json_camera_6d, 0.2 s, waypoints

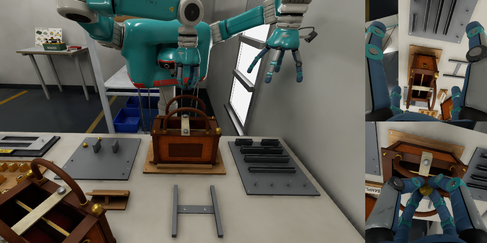R 12 -124 587, -3 85 53, 84 31 -45, 12, tips 0 -13 123, 13 0 123, 0 13 123, -13 0 123. L 285 -150 534, -3 85 53, 82 32 -48, 126, tips 0 72 124, 73 0 123, 0 -73 124, -73 0 123. Base. Camera 1306, 3 -85 -53
{"right": {"position": [0.012, -0.124, 0.587], "rotation": [0.542, -0.431, 0.721, 0.840, 0.308, -0.447], "gripper": 0.012, "thumb": [0.000, -0.013, 0.123], "index": [0.013, 0.000, 0.123], "middle": [0.000, 0.013, 0.123], "ring": [-0.013, 0.000, 0.123]}, "left": {"position": [0.285, -0.150, 0.534], "rotation": [0.573, -0.418, 0.705, 0.819, 0.320, -0.476], "gripper": 0.126, "thumb": [0.000, 0.072, 0.124], "index": [0.073, 0.000, 0.123], "middle": [0.000, -0.073, 0.124], "ring": [-0.073, 0.000, 0.123]}, "base": [0.000, 0.000, 0.000]}

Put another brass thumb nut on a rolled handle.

{"right": {"position": [0.058, -0.120, 0.587], "rotation": [0.542, -0.430, 0.722, 0.840, 0.304, -0.449], "gripper": 0.001, "thumb": [0.000, -0.002, 0.117], "index": [-0.002, 0.000, 0.113], "middle": [0.000, -0.003, 0.114], "ring": [0.003, 0.000, 0.114]}, "left": {"position": [0.285, -0.151, 0.534], "rotation": [0.573, -0.417, 0.706, 0.819, 0.321, -0.475], "gripper": 0.126, "thumb": [0.000, 0.072, 0.124], "index": [0.072, 0.000, 0.124], "middle": [0.000, -0.072, 0.124], "ring": [-0.072, 0.000, 0.123]}, "base": [0.000, 0.000, 0.000]}
